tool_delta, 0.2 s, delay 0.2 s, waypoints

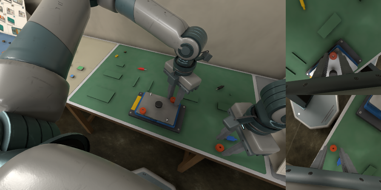R 277 467 145, 0 100 0, -1 0 100, 43. L 128 457 331, 0 100 0, 53 0 -85, 33. Base. Camera 512, 0 79 61, 100 0 0

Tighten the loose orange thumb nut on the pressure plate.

R500500500 L500499500500500383500 B500500500
